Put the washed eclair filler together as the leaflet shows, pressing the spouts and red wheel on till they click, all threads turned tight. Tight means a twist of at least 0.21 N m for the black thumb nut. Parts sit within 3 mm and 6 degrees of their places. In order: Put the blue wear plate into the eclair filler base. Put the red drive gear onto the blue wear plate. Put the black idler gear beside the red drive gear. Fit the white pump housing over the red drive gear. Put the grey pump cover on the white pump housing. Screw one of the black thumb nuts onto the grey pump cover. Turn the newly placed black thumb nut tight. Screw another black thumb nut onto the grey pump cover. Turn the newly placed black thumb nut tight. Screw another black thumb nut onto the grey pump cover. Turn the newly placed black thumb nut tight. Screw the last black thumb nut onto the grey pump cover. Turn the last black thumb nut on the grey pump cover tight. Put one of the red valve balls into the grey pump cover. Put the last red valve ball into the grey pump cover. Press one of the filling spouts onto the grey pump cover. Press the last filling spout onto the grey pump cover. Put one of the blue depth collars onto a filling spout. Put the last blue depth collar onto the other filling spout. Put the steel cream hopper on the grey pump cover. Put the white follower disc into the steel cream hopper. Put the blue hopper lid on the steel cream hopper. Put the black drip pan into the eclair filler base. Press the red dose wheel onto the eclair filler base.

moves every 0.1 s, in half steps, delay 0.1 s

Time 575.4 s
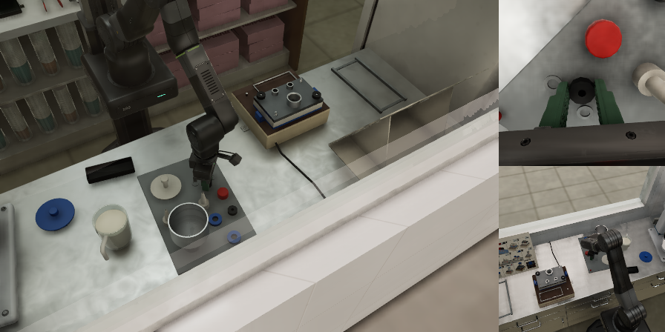C553 R476771440499600500482500402028e452640493

R504446506500492500500
R520422524500474500500
R539412541500454500500
R552424556500438500500
R560442563500428500500
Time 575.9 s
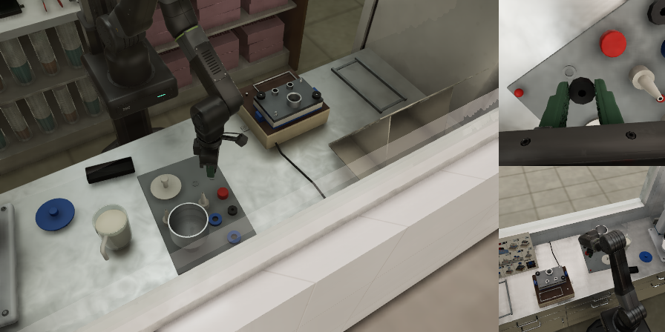C553 R480755444499600500501500400028e448632502

R563454565500424500500
R565460565500424500500
R563468565502424500500
R563474565502424500500
R564478563500426498500
